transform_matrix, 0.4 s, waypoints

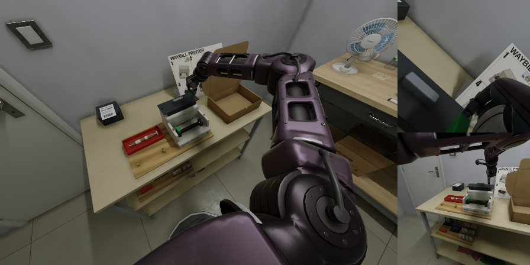R 617 -293 222, 1 0 -100, 100 7 1, 11, tips 13 25 103, 12 61 105, 6 36 55, -8 33 50, -18 34 45. Camera 117 -40 627, 53 -31 -79, -50 -86 0
matrix: -0.067 0.998 0.006 0.617 0.998 0.067 0.000 -0.293 0.000 0.006 -1.000 0.222; gripper: 0.011; thumb: 0.013 0.025 0.103; index: 0.012 0.061 0.105; middle: 0.006 0.036 0.055; ring: -0.008 0.033 0.050; little: -0.018 0.034 0.045

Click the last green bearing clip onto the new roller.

matrix: -0.068 0.998 0.001 0.546 0.998 0.068 0.003 -0.299 0.003 0.001 -1.000 0.181; gripper: 0.000; thumb: 0.019 0.063 0.081; index: 0.022 0.013 0.076; middle: 0.006 0.037 0.053; ring: -0.008 0.034 0.048; little: -0.018 0.033 0.044
